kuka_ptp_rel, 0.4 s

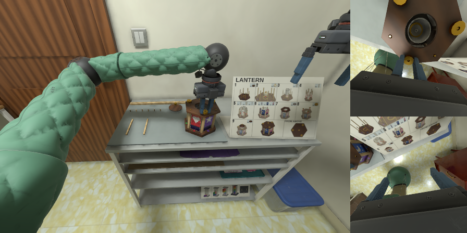R joints 129 67 -96 120 -62 108 -124, 561 -356 320, 0 0 -100, 0 -100 0, 110. L joints 100 26 -83 116 103 -96 -70, 596 -48 159, 0 1 -100, 33 -94 -1, 24. Torso joints 444. Base. Camera 147 11 439, 80 13 -59, 16 -99 0

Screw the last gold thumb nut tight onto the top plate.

L: PTP_REL {A1 -2.84, A2 -0.43, A3 3.10, A4 0.12, A5 -1.77, A6 -2.75, A7 -46.83}
L: GRIP(17.7)
